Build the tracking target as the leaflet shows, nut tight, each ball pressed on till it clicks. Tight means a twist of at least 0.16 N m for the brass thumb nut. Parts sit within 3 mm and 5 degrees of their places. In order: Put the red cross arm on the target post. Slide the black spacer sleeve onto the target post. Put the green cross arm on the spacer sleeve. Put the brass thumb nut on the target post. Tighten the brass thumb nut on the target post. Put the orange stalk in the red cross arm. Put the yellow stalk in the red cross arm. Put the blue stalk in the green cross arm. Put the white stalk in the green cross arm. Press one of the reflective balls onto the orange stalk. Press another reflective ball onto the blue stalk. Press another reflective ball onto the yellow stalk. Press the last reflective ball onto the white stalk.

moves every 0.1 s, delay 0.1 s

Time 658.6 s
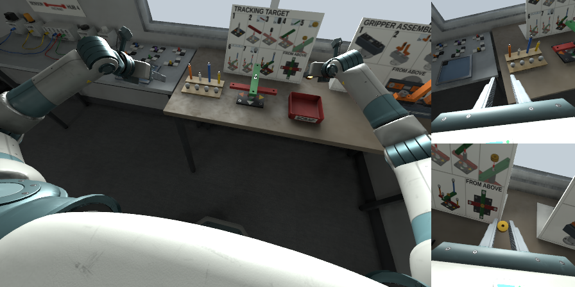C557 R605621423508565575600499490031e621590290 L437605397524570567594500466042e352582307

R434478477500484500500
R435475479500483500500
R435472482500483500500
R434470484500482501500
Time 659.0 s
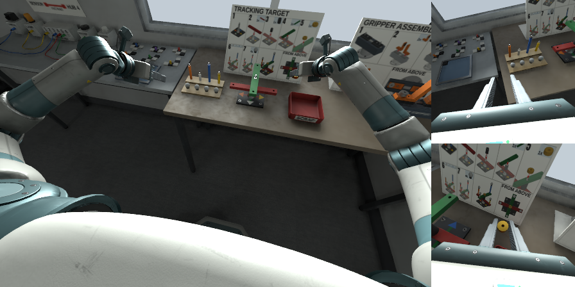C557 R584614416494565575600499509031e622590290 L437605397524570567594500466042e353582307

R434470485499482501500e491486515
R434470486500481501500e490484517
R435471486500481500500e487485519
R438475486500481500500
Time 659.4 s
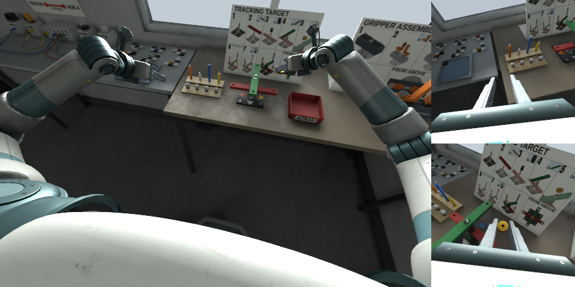C557 R561604412478566572596500529031e619585295 L437605397524570567594500466042e353582307

R442480487500482500500
R453489490500485501500
R466499492500489501500
R481509494500493501500
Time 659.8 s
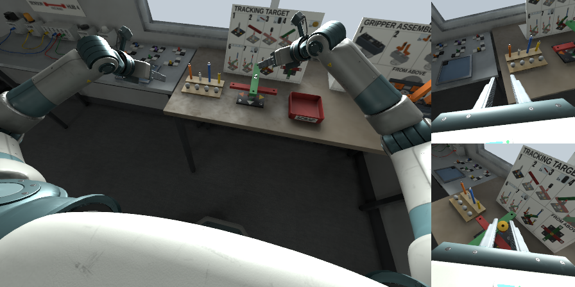C557 R543598409465566566588500547031e615583300 L437605397524570567594500466042e353582308

R492514496
R498512498
hold
hold
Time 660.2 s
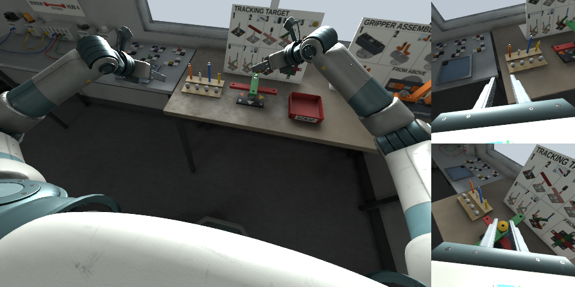C557 R539602408461566565586500551031e614586300 L437605397524570567594500466042e353582308

hold
R501499498
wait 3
R500499499
R500501499
R500503500
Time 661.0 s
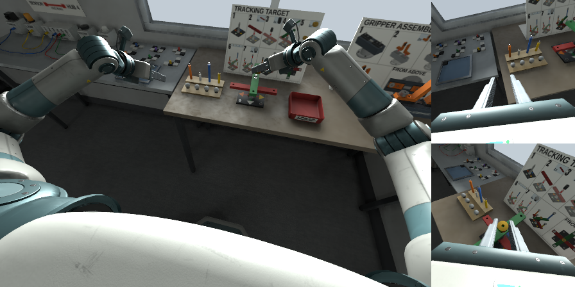C557 R539603408461566565586500551031e614586300 L437605397524570567594500466042e353582308

R501505500
R501506499
R501506499
R500506499
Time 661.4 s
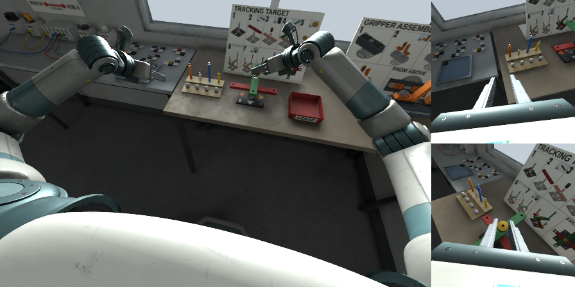C557 R539605408461566565586500551031e614587299 L437605397524570567594500466042e353582308

R500506499
R500505498
R501503498
hold
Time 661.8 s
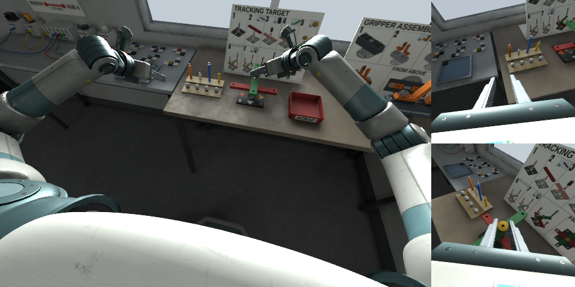C557 R539607408461565565586500551031e613588299 L437605397524570567594500466042e353582307

hold
R501500498500500500515
hold
hold
hold
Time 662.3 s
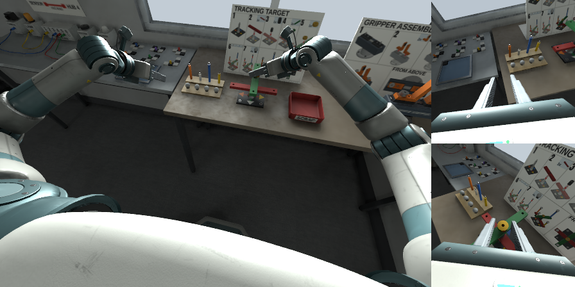C557 R539608408461566565586500551046e613588299 L437605397524570567594500466042e353582308

R500499499499500499500
R500499499496500497500
R500499499492500495500
R500499499487500492500
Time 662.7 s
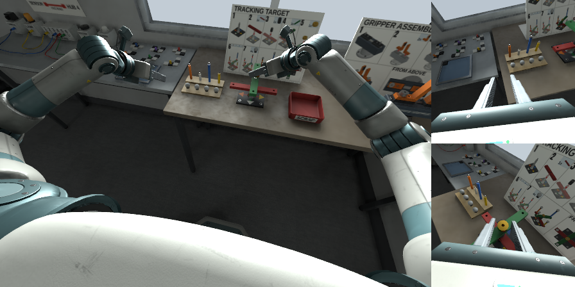C557 R539608408463569562586500551046e612586301 L437605397524570567594500466042e353582308

R501498499484500490500
R501498498482500489500
R502499497482500489500
R502500496481500488500
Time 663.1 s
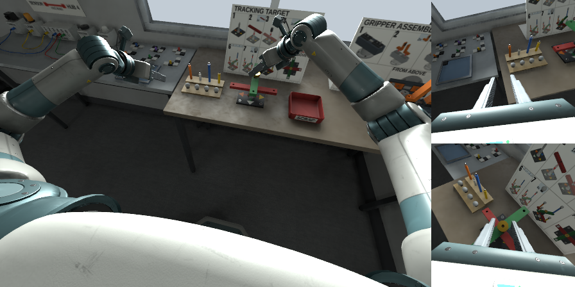C557 R539608408472584547586500551046e605575309 L437605397524570567594500466042e353582308

R502500496481500488500
R502500496481500488500
R502501496481500488500
R502501496481501488500
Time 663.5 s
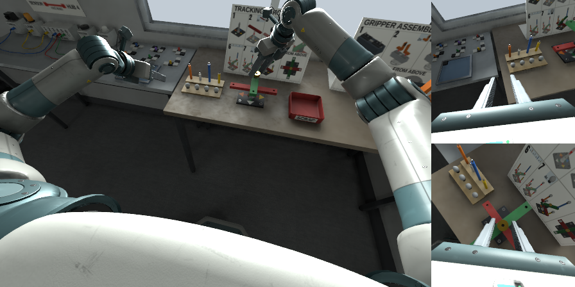C557 R540608407484595527586500551046e593565318 L437605397524570567594500466042e353582308

R502501496482501488500
R502501496483500489500
R502501496486500490500
R502500496489500493500
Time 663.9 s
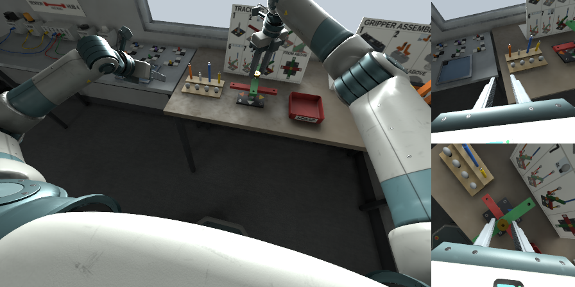C557 R540609407496600506586501551046e575555324 L437605397524570567594500466042e353582307

R502499497493500495500
hold
hold
hold
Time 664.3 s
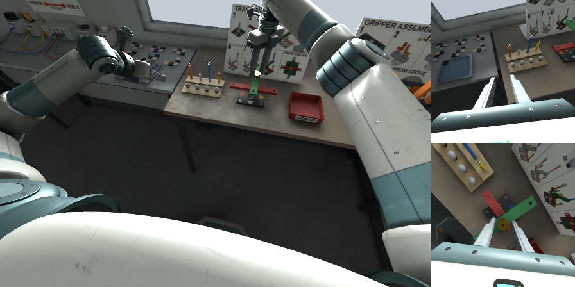C557 R540609406500600500586500551046e567552326 L437605397524570567594500466042e353582307

hold
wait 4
R501499497
hold
R501499497
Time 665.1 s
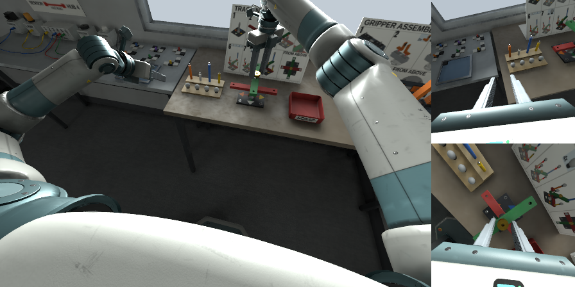C557 R541609406500600500586500551046e567552325 L437605397524570567594500466042e353582307

R501499497
hold
hold
hold
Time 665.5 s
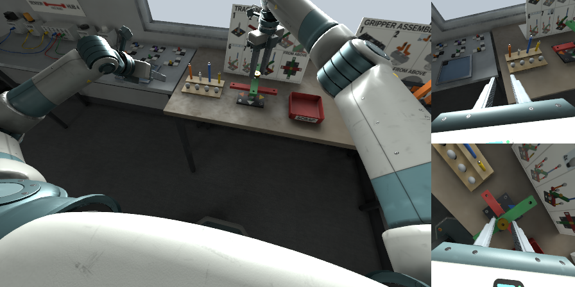C557 R541609406500600500586500551046e568552325 L437605397524570567594500466042e353582307

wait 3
R501499498500500500479
hold
hold
R501499498
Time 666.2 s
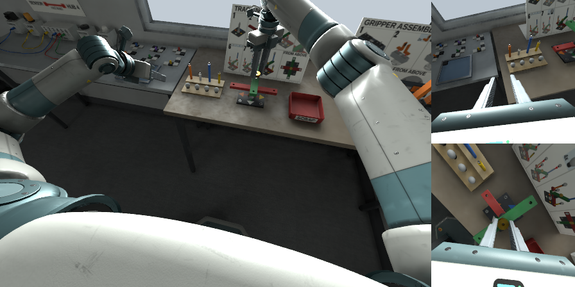C557 R541610406500600500586500551031e568552326 L437605397524570567594500466042e353582308

R501499498500511500500
R500499498500531500500
R500499499500550500490
R500499499500560500500
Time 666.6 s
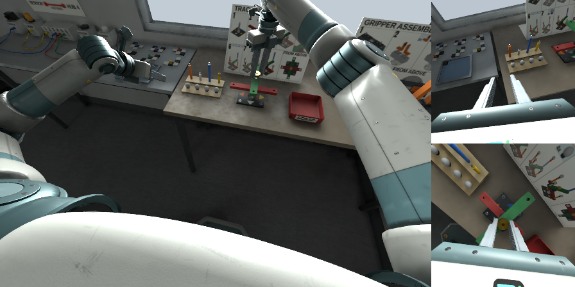C557 R541610406500600500594500533031e568552326 L437605397524570567594500466042e353582308

R500499499500563500500
R501499499500564500500
R501500499500564500500
R501500499500565500500
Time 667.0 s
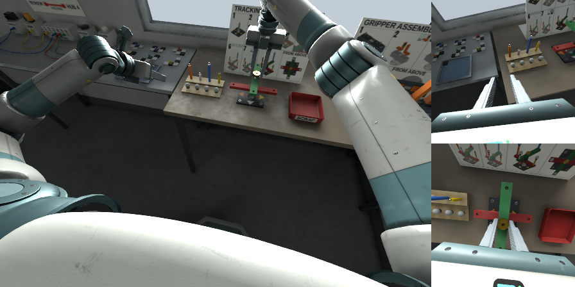C557 R540610406500600500589500454031e567553326 L437605397524570567594500466042e353582308

R501500499500565499500
R501500499500565499500
R501500498500564500500
R502500498500564500500e493506501
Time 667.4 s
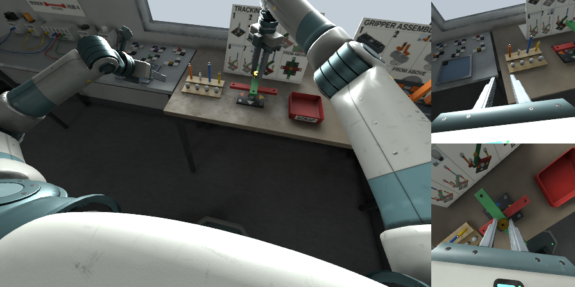C557 R540610406500600500533500406031e567554326 L437605397524570567594500466042e353582308

R502500498500564500500
R502500498500565500500
R502500498500565500500
R501500498500565500500
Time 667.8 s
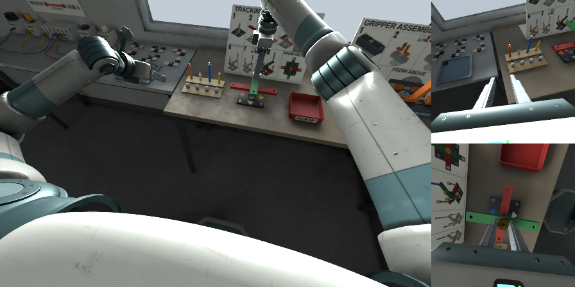C557 R540610406500600500460500409031e566556326 L437605397524570567594500466042e353582307

R501500497500553500500
R501500497500533500500
hold
hold
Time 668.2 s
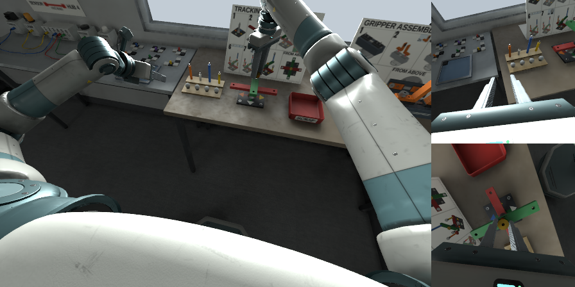C557 R540610406500600500423500436031e566557325 L437605397524570567594500466042e353582307

hold
hold
R501499498500500500500
hold
hold
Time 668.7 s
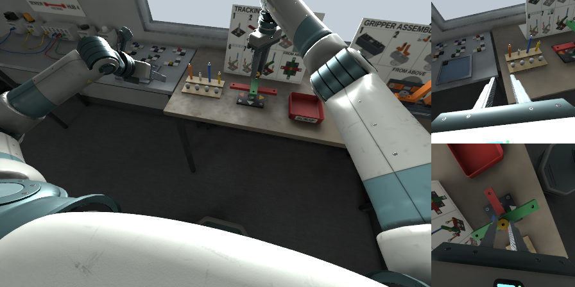C557 R540610407500600500422500438031e566557326 L437605397524570567594500466042e353582307

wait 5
R501499498500500500514
hold
hold
hold
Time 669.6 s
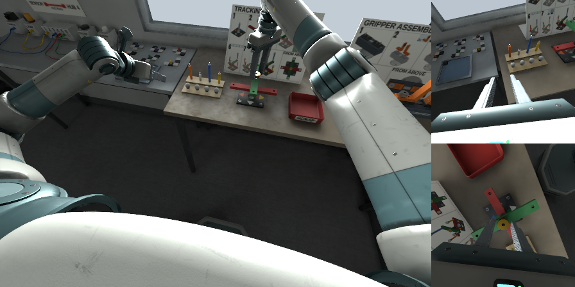C557 R540610407500600500422500438045e565557326 L437605397524570567594500466042e353582307

hold
R500499497500486500500
R501500496500465500500e500492502
R502500496500446500500e500493502
R502499497500437500500e498492502
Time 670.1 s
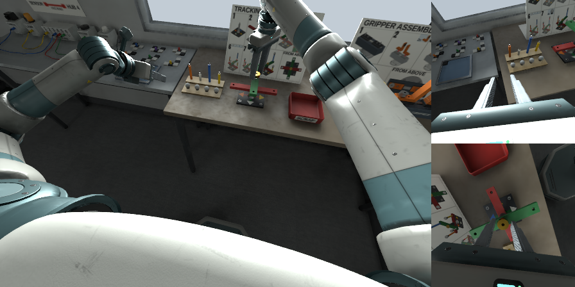C557 R540610406500600500438500422045e566555325 L437605397524570567594500466042e353582307

R501499498500434500500
R501499498500433500500
R501499498500433500500
R501499498500433500500
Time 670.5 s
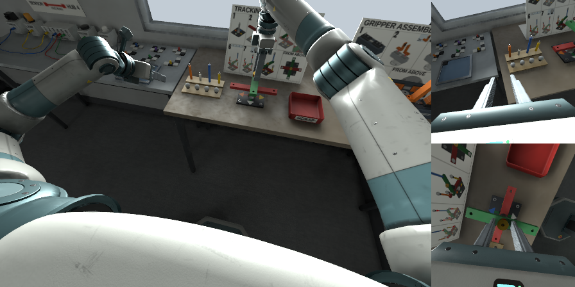C557 R540610406500600500510500400045e567554326 L437605397524570567594500466042e353582307

R501499498500433500500
R501499498500433500500
R501499498500433501500
R501499498500433501500
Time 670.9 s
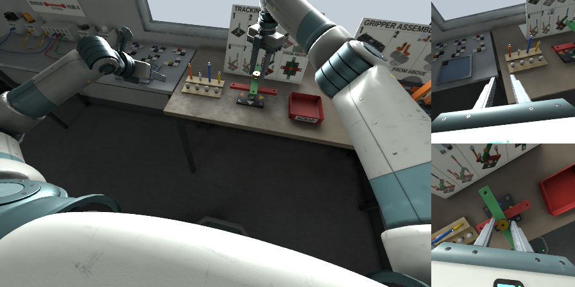C557 R541610406501600500577499436045e567552326 L437605397524570567594500466042e353582307

R501499498500433501500
R501499498500433500500
R500499498501433500500
R500499498501433500500
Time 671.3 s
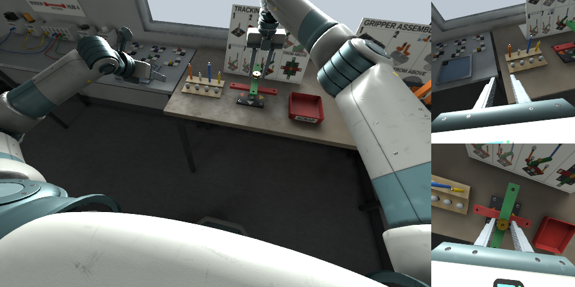C557 R541610406500600500600500499045e568552325 L437605397524570567594500466042e353582307

R500499498500433500500
R501499498500433500500
R501499498500433500500
R501499498500433501500
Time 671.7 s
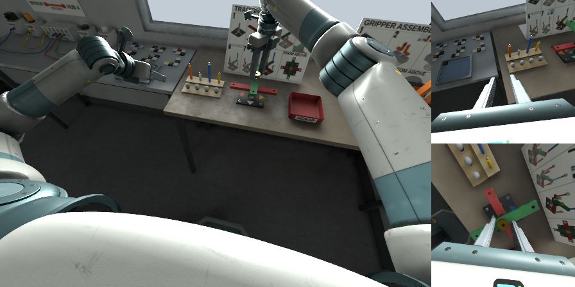C557 R540610406500600501564499577045e569551325 L437605397524570567594500466042e353582307

R501499498500433501500
R501499498500433500500
R501499498500433500500
R500499497500433500500
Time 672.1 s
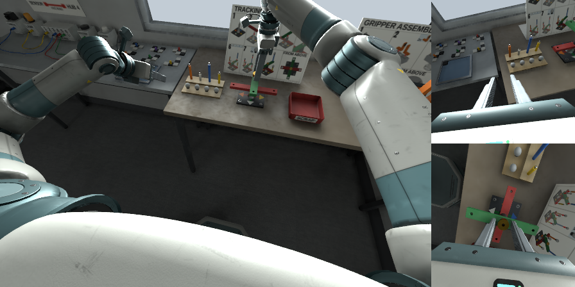C557 R541610406500600500491500600045e569550325 L437605397524570567594500466042e353582307

R501499498500433500500
R501499498500433500500
R501499498500446500500
R500499497500467500500
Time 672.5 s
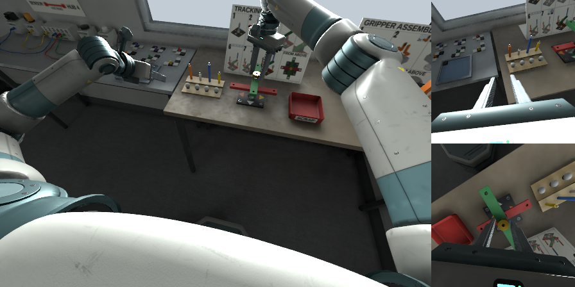C557 R541611406499600500424500565045e569549325 L437605397524570567594500466042e353582307

hold
hold
hold
hold
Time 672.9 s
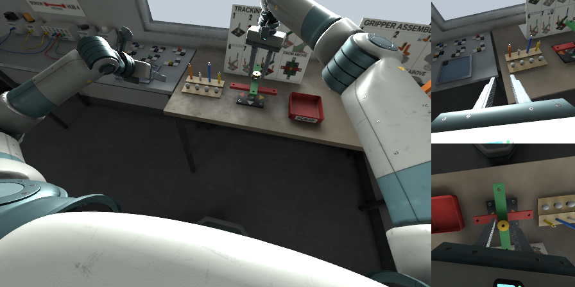C557 R540611406500600500413500549045e569549325 L437605397524570567594500466042e353582307

R501499498500500500480
hold
hold
R502498498500500500492
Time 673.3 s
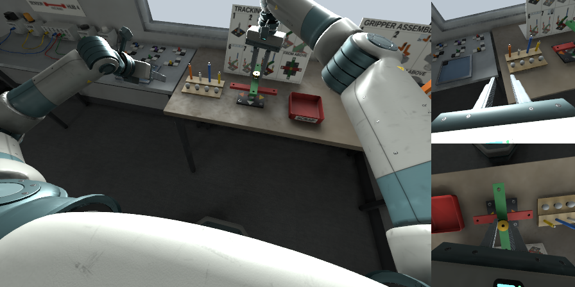C557 R540611406500600500413500549029e569549325 L437605397524570567594500466042e353582307

R502498498500505500500
R502498499500524500500e492504501 Le501501501
R502498499500545500504
R502498499500560500500
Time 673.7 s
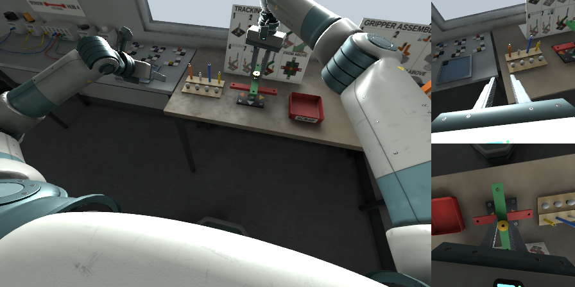C557 R540611406499600500417500555029e569549325 L437605397524570567594500466042e353582307

R502498499500566500500
R502498499500567500500
R502498499500568500500
R502498499500568499500
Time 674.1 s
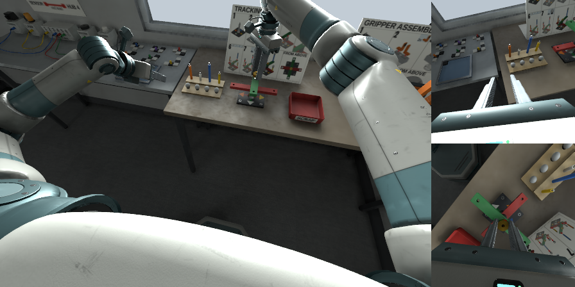C557 R540611406499600500482500598029e569551325 L438605397524570567594500466042e353582307

R502498499500568499500
R503498498500568499500
R503498498500568499500
R503498498500568499500
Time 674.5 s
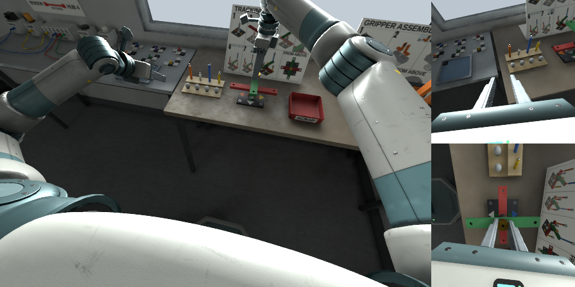C557 R540611406499600500549500587029e568551325 L437605397524570567594500466042e353582307

R502498498500568500500
R502498497500568500500
R502498497500568500500
R502498497500568500500e491504502
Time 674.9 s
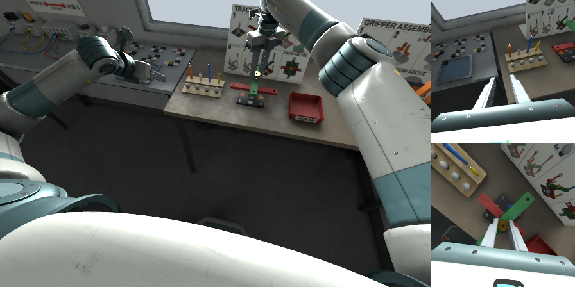C557 R540611406500600501598500518029e569551325 L437605397524570567594500466042e353582307

R502498497500568500500
R501498497500568500500
R501497497500568500500
R501497497500567500500
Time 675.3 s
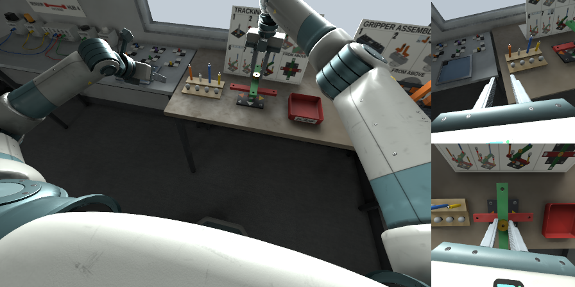C557 R541612406500600501587500451029e568554325 L437606397524570567594500466042e353582307

R501497497500567500500
R500497497500567500500
R500497498500567500500
R500497498500567500500
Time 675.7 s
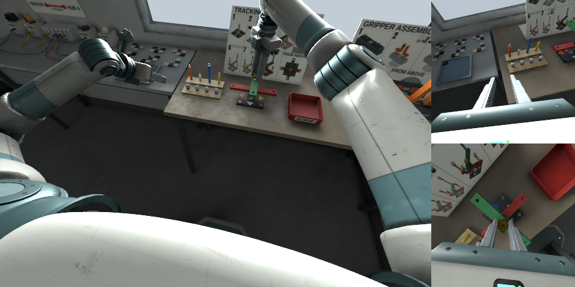C557 R541612406501600500518500402029e567555325 L437606397524570567594500466042e353582307

R500497498500567500500
R500497498500568500500
R500497499501563500500
R500497499501544500500
